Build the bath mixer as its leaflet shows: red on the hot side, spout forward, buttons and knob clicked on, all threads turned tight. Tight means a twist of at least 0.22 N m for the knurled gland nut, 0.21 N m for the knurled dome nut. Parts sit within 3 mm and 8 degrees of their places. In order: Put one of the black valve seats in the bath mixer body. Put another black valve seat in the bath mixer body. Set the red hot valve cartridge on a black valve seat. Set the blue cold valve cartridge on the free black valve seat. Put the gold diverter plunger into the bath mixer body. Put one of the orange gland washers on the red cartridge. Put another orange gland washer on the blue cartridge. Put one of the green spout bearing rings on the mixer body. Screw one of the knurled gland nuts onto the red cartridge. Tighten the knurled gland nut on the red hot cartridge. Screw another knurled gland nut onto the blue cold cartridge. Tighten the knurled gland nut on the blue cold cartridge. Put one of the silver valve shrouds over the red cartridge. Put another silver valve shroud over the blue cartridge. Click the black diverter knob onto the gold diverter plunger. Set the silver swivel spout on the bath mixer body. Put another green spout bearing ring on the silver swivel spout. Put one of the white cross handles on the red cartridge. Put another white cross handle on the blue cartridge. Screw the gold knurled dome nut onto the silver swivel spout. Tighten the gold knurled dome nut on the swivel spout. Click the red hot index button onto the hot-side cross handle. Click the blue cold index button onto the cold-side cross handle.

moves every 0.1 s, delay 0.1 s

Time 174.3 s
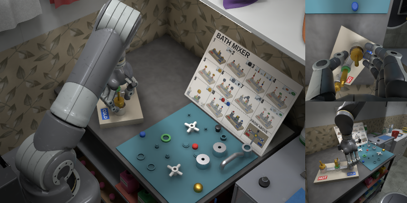C545 R468810568500600500419500441046t500465676i530532678m500534678r470533678e478673497

Rt500504499i500499500m500498500r500498500
R500500500500501500500t500507498i500497500m500497499r500497499
R500500500500503500500t500510496i500497499m500495498r500497498
R500500500500514500500t500511496m500493498
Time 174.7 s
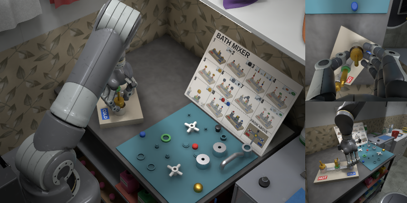C545 R468810568500600500418500442035t500472675i530528678m500530678r470527678e478673497

R500500499500527500500t500511497i500494499m500491498r500494499
R500499499500541500500m500490498
R500499499500551500500
R499499499500554500500t500511497i500498500m500489498r500498500
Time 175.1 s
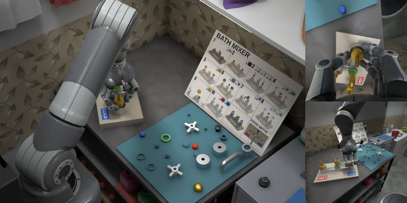C545 R469810568500600500401500488033t500474675i530522677m500530678r470521676e473671498

R499499499500554500500m500488498
R499500499500554500500i500498500m500488497
R499500499500555500500t500511497m500487497r500499500
R499500500499555500500
